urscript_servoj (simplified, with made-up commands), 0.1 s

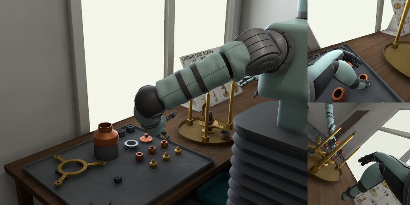R joints -2 29 26 87 133 -99 -52, 378 -370 152, 36 52 -78, 44 64 63, 81, tips 13 -9 103, 20 89 104, 5 89 105. L joints 46 52 -81 88 33 -7 89, 460 125 61, -10 -63 -77, -99 16 0, 46, tips 13 -10 105, 20 -68 106, 6 -68 105. Torso joints 348. Base. Camera -409 1063 698, 66 -66 -36, -71 -70 0
right: servoj([-0.0345, 0.5021, 0.4498, 1.5111, 2.3155, -1.7205, -0.9140])
right: rq_move(0)
right: set_thumb([0.013, -0.009, 0.103])
right: set_index([0.020, 0.089, 0.104])
right: set_middle([0.005, 0.089, 0.105])
left: servoj([0.7961, 0.9036, -1.4216, 1.5428, 0.5768, -0.1159, 1.5462])
left: rq_move(110)
left: set_thumb([0.013, -0.010, 0.105])
left: set_index([0.020, -0.068, 0.106])
left: set_middle([0.006, -0.068, 0.105])
set_torso([0.348])
set_base([0.000, 0.000, 0.0000])

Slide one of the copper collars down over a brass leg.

right: set_thumb([0.013, -0.010, 0.103])
left: servoj([0.7954, 0.8943, -1.4267, 1.5248, 0.5742, -0.1001, 1.5394])
left: set_index([0.020, -0.067, 0.106])
set_base([0.000, 0.000, 0.0003])
